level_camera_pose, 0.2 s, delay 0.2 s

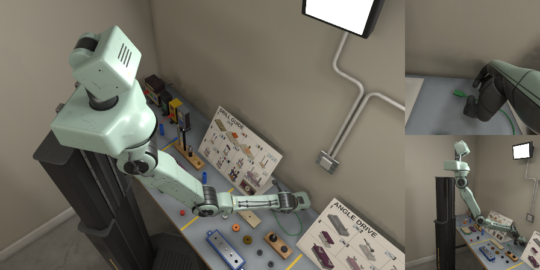R 436 1353 685, -5 97 24, 97 0 23, 14, tips 23 33 129, 23 79 130, 8 52 89, -13 48 80. Base. Camera 1379, 0 77 64, 100 0 0
R609838421495597524597500523014t500500500i500500500m500500500r500500500 B500500500

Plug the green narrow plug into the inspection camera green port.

R607843426495597524597500523014r500501500
